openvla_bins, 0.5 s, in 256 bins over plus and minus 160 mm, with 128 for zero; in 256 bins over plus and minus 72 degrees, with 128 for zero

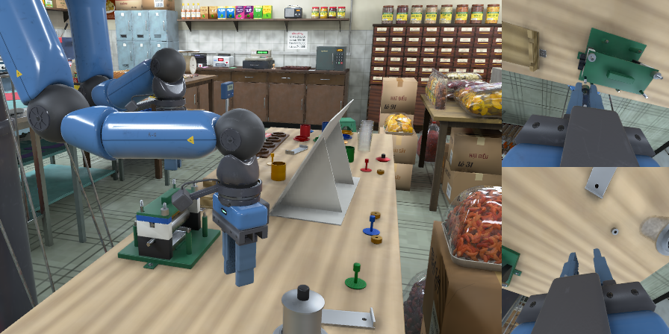R -20 167 707, -1 96 29, 48 26 -84, 32. L -182 -8 1030, -1 96 28, -21 28 -94, 14. Base. Camera 1273, 1 -96 -28

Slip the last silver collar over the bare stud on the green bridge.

160 157 92 128 135 129 85 128 128 128 128 128 128 0 128 128 128
